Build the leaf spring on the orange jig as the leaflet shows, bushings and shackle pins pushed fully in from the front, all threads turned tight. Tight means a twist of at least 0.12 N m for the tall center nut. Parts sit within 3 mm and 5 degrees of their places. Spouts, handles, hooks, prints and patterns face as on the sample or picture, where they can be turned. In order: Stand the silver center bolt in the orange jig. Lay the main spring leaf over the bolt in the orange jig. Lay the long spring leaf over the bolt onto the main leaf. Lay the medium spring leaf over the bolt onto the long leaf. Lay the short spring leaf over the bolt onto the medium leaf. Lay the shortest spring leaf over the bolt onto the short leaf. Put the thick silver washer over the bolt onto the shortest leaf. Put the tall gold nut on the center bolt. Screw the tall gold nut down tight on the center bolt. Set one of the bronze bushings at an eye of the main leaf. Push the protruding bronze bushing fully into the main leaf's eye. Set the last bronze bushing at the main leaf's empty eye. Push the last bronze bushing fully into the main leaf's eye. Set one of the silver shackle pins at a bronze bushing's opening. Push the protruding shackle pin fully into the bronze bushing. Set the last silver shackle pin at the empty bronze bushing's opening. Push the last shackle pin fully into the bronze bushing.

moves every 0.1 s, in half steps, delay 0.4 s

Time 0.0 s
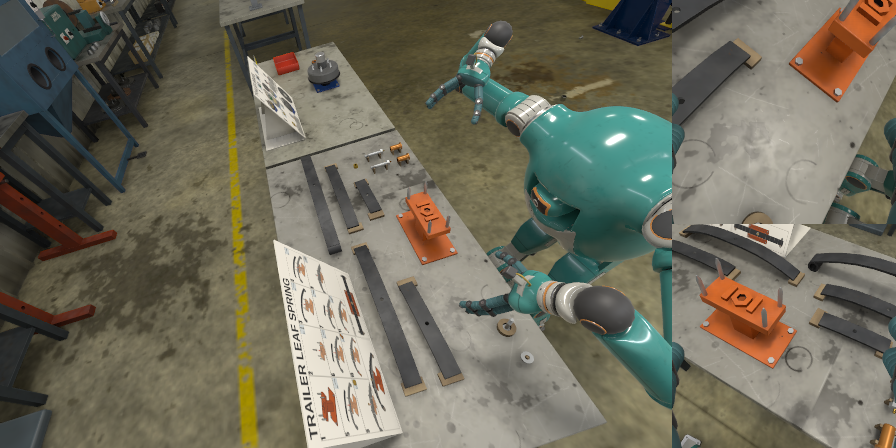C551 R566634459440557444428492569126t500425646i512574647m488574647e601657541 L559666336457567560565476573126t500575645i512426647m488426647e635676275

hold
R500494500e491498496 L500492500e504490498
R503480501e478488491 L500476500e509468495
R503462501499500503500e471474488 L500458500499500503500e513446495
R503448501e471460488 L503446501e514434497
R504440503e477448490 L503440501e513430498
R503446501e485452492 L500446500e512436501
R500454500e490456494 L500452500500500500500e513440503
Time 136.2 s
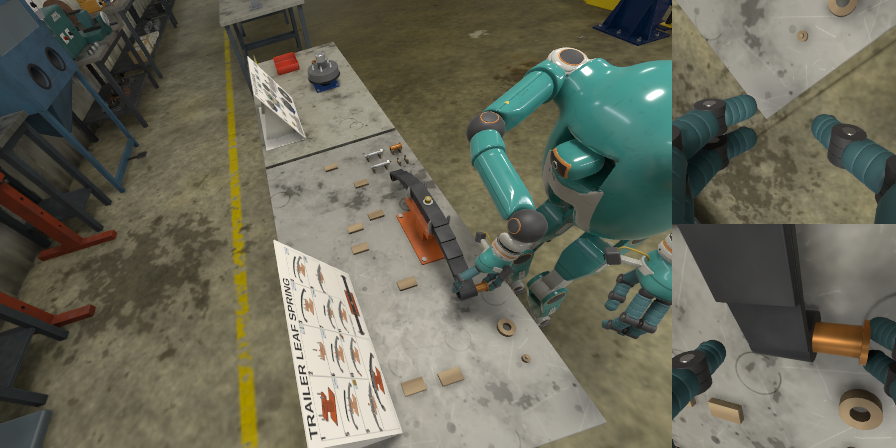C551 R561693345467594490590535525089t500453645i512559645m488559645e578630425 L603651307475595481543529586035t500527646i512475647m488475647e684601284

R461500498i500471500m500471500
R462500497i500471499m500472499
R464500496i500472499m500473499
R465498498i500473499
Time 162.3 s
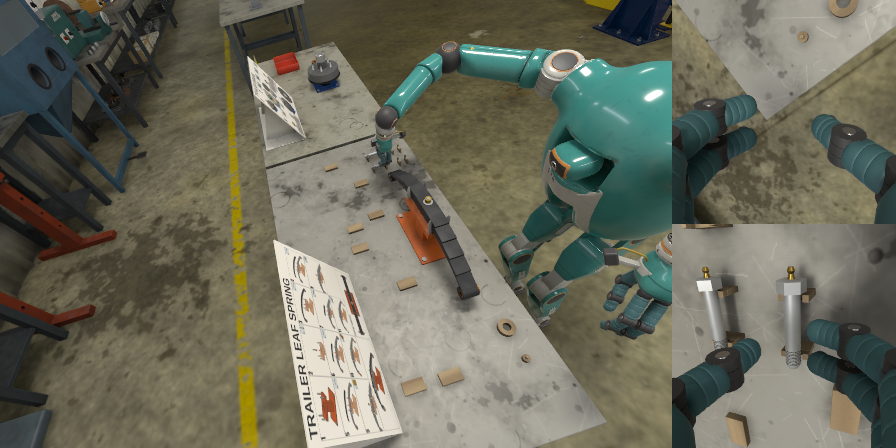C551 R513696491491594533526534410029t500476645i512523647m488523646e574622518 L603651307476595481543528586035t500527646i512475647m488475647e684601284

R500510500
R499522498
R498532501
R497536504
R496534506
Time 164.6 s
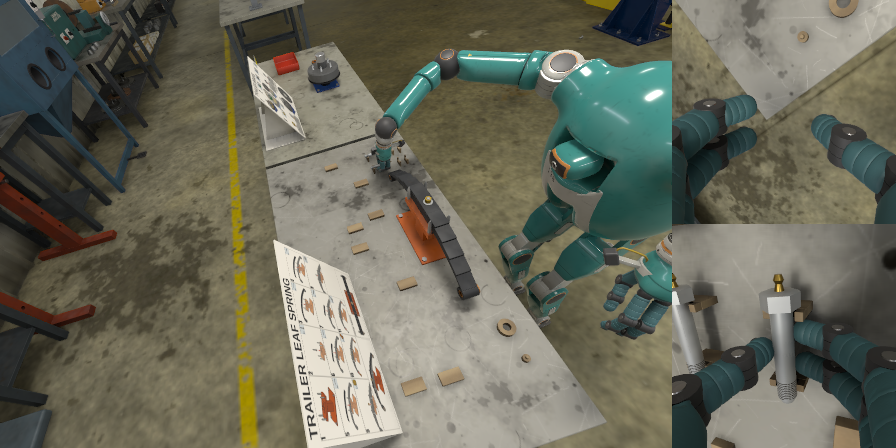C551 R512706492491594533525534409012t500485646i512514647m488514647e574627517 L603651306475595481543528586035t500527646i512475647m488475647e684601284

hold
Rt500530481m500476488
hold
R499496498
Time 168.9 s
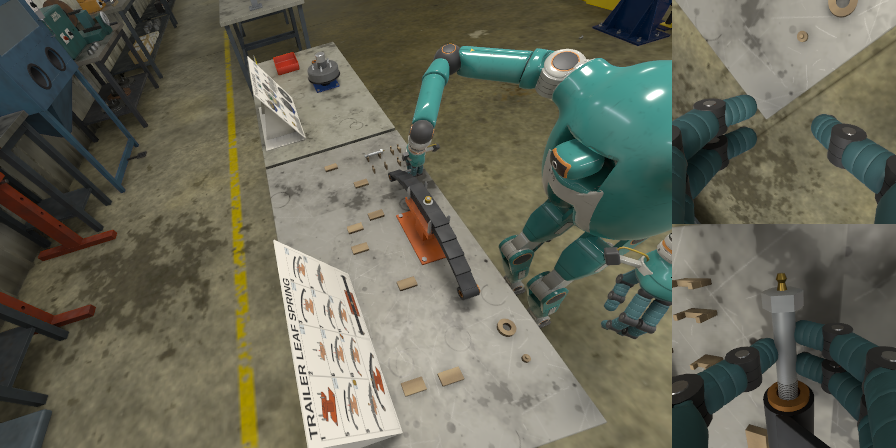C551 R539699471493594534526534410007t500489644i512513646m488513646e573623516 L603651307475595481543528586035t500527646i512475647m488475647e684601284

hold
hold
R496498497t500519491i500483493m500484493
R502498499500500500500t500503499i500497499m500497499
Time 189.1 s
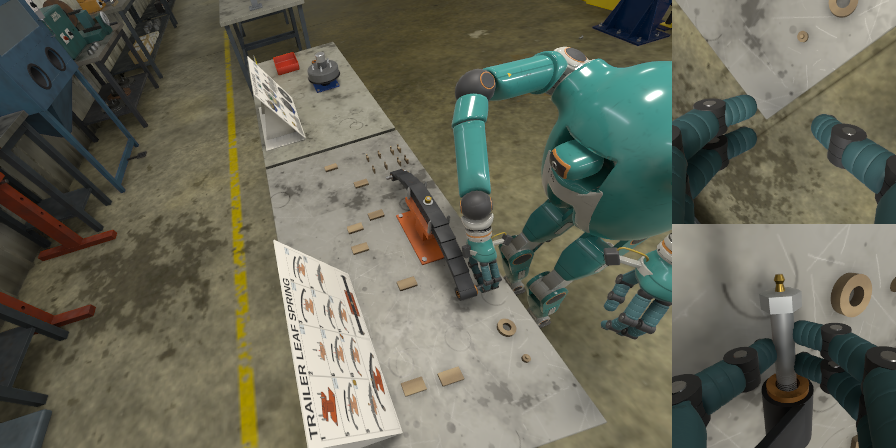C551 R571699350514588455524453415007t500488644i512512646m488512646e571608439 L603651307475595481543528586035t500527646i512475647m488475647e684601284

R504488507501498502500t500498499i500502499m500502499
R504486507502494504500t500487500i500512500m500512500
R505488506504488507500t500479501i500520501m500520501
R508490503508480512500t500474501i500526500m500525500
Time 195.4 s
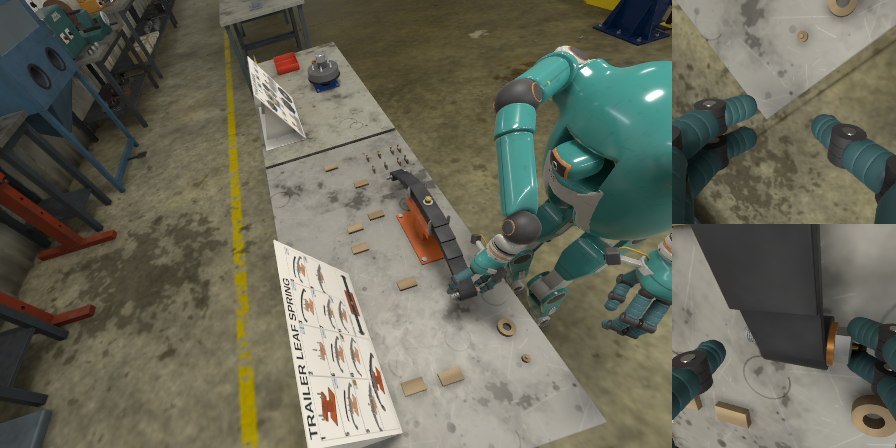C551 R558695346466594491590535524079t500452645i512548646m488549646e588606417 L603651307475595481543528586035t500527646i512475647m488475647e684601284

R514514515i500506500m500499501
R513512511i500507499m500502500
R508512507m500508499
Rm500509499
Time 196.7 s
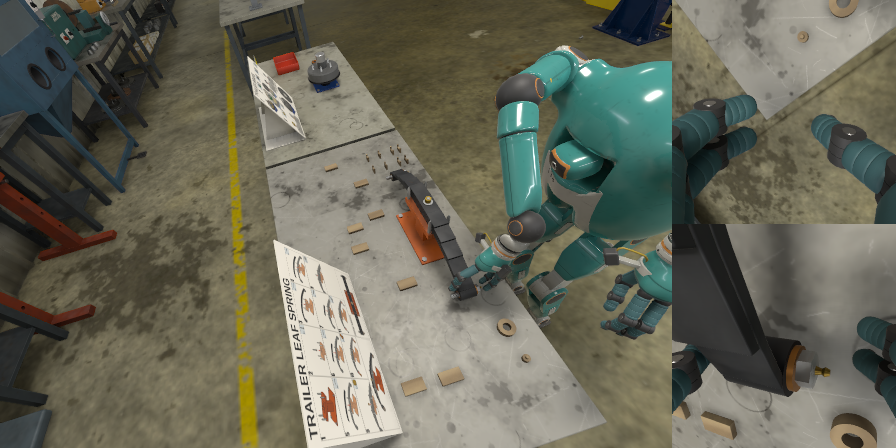C551 R562700350463593491590538523092t500445646i512554647m488553647e588603417 L603651306475595481543528586035t500527646i512475647m488475647e684601284

R505500502
Rt500501500
hold
R500500500t500501500
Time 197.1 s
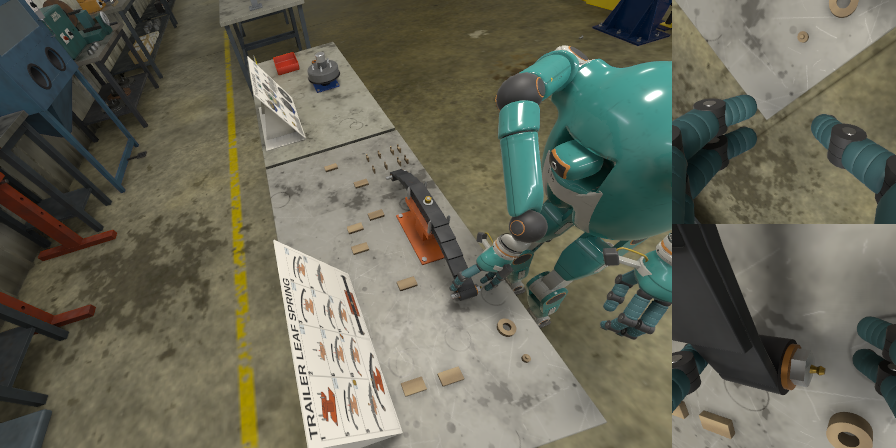C551 R563700350463593491590538523093t500444645i512554647m488553647e589603417 L603651306475595481543528586035t500527646i512475647m488475647e684601284

Rt500501500
R500498500t500497500i500504500m500505500
R497494499t500490500i500509500m500510500
R493484499
R493466499t500494500
R502448504t500499500
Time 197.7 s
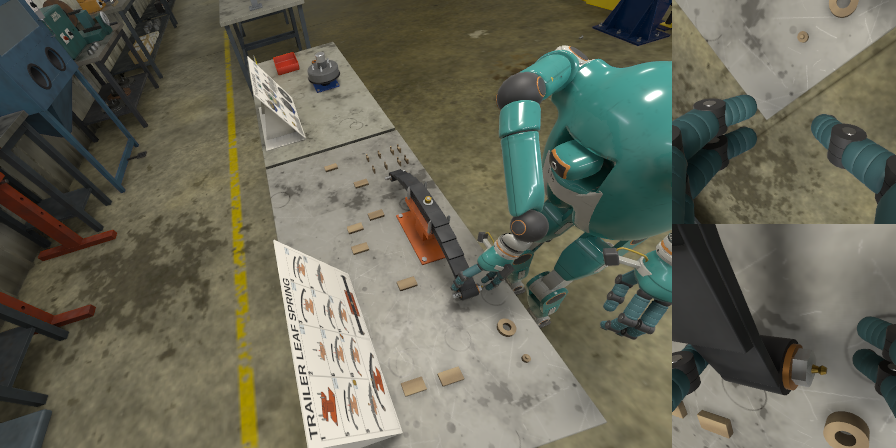C551 R564700350463593491590538523092t500445645i512554647m488554647e589602417 L603651306475595481543528586035t500527646i512475647m488475647e684601284

R525440519
R547440534
R562448547
R572456553499500498500
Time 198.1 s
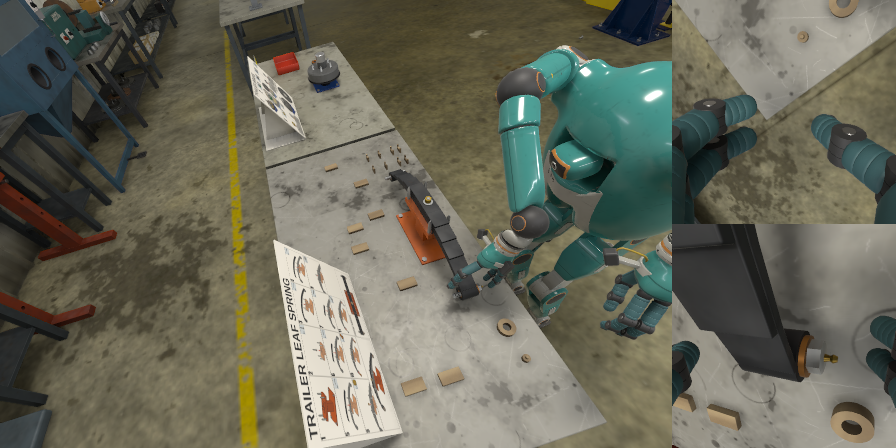C551 R563695350463593491590538523110t500435646i512562647m488563647e589600418 L603651306476595481543528586035t500527646i512475647m488475647e684601284

R575460554
R570462554e533434528
R563466549e525448527
R555472541e505468531
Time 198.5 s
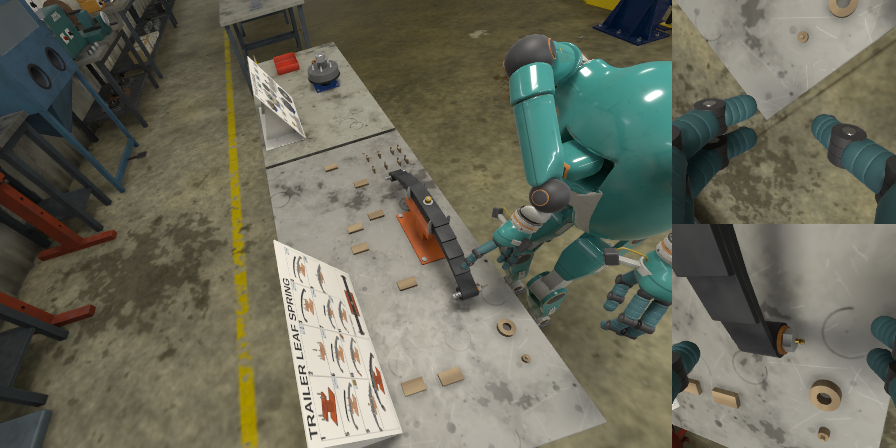C551 R573683358463592490589538523110t500436646i512563647m488563647e591586424 L603651306475595481543528586035t500527646i512475647m488475647e684601284

R538482530e492488524
R523486518e500490513
R511494508e503494505
Re501498502
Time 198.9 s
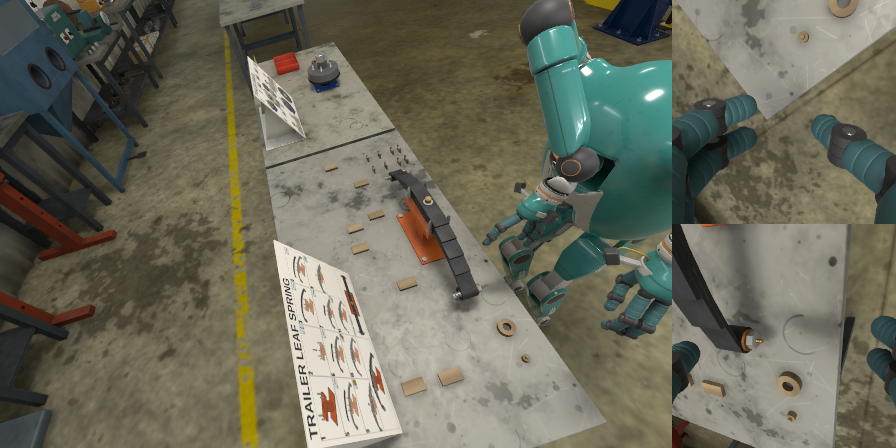C551 R587675370463592490589538523110t500436646i512563647m488563647e597572430 L603651306475595481543528586035t500527646i512475647m488475647e684600284

hold
hold
hold
hold
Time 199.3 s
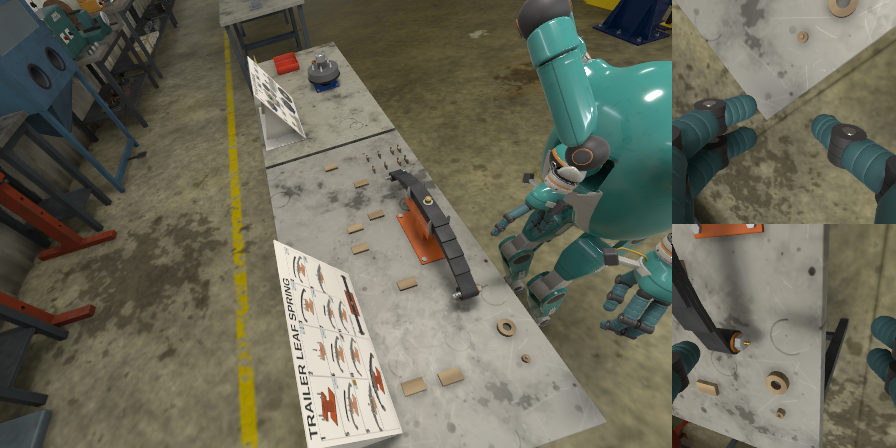C551 R591672373463592490589538523110t500436646i512563647m488563647e597569434 L603651306476595481543528586035t500527646i512475647m488475647e684601284

hold
hold
hold
hold
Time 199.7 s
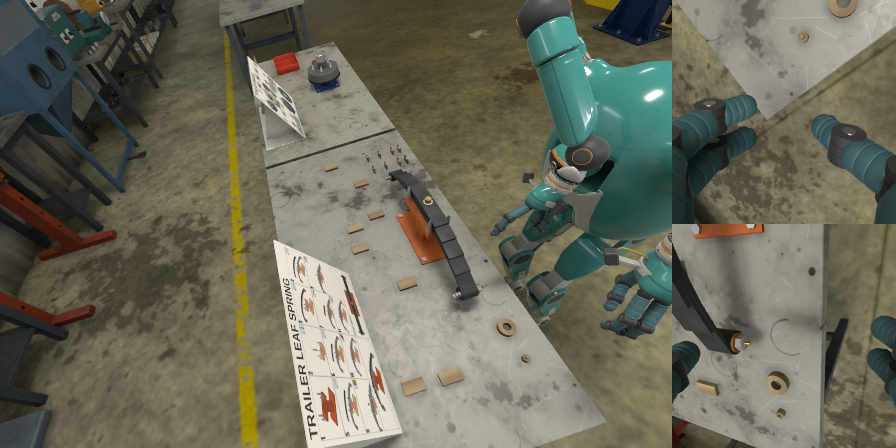C551 R591672373463593490590538523110t500436646i512563647m488563647e597569434 L603651306475595481543528586035t500527646i512475647m488475647e684601284

hold
hold
hold
hold
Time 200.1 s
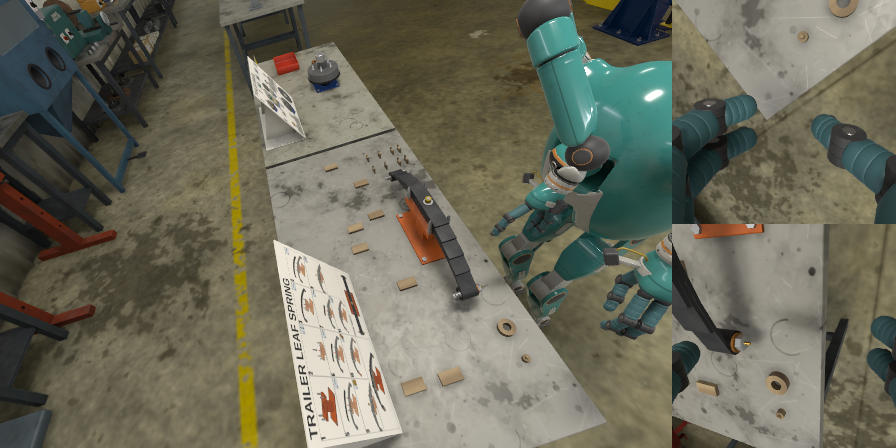C551 R591672373463593490590538523110t500436646i512563647m488563647e597569434 L603651306475595481543528586035t500527646i512475647m488475647e684601284

hold
hold
hold
hold
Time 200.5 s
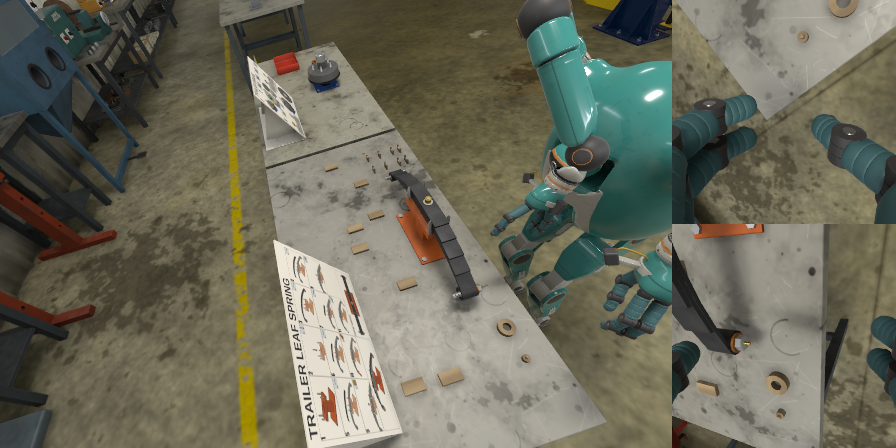C551 R591672373463593490590538523110t500436646i512563647m488563647e597569434 L603651306475595481543528586035t500527646i512475647m488475647e684601284

done
